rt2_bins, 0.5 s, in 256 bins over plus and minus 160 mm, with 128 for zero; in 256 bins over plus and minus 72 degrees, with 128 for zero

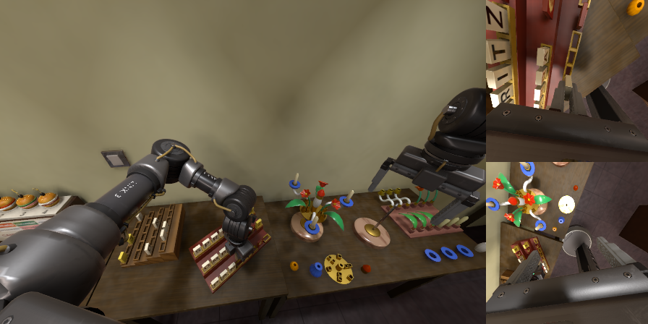R 450 -291 467, 0 0 -100, -59 -80 0, 110. L 390 95 118, 0 0 -100, -61 -79 0, 10. Camera 134 18 774, 76 17 -62, 22 -97 0

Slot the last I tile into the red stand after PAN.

0 128 128 128 128 128 128 0 128 126 122 128 128 128 254
